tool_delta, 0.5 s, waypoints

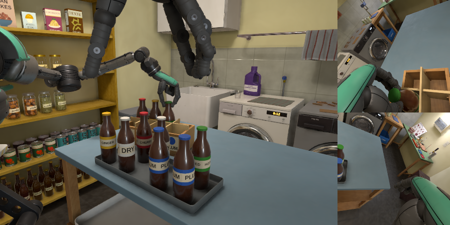R -26 13 261, 0 100 0, 97 0 25, 96, tips 15 -12 123, 21 106 124, 4 106 125, -13 107 122, -28 104 102. L 3 192 899, 1 100 -1, -99 1 -15, 17, tips 15 -26 125, 24 -58 125, 7 -59 125, -10 -43 56, -22 -42 51. Base. Camera 368, 0 25 97, 100 -1 0

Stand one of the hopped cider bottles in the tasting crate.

R500500500 L499500495500500500485t504481495i497513494m499506497r500500500l501501501 B500500500
